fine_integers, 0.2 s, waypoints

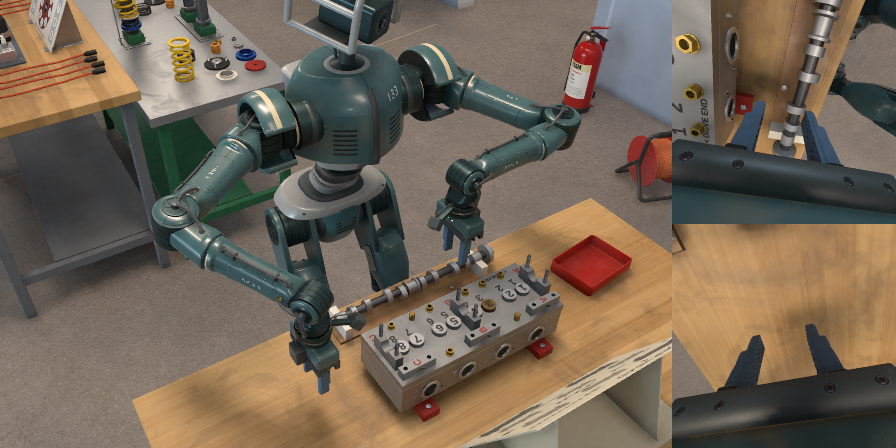R 483 -339 96, -1 1 -100, 100 0 -1, 50. L 360 86 126, 0 0 -100, -100 0 0, 44. Base. Camera 1218 -696 1162, -67 37 -64, 50 87 -2
48253,-33898,9555,-22156,-22124,42,4958,35989,8570,12563,-22163,22218,54,4358,0,0,0

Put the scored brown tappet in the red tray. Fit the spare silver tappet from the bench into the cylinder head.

53933,-33630,9656,-22218,-22171,-108,4958,37138,8765,13864,-22162,22211,44,4358,-3,-7,0
